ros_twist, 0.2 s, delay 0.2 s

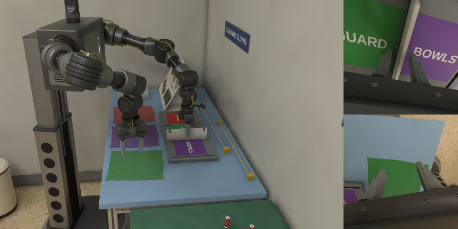R 391 -370 974, 0 0 -100, -86 -51 1, 60. L 578 45 863, 0 0 -100, 24 -97 0, 33. Base. Camera 680 -1509 1662, -11 91 -41, 99 12 1

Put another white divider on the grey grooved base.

right_twist: {linear: {x: 0.000, y: 0.000, z: 0.000}, angular: {x: 0.00, y: 0.00, z: 0.00}}
right_gripper: {position: 0.060}
left_twist: {linear: {x: -0.007, y: -0.002, z: 0.136}, angular: {x: 0.00, y: 0.04, z: 0.00}}
left_gripper: {position: 0.033}
cmd_vel: {linear: {x: 0.000, y: 0.000}, angular: {z: 0.00}}
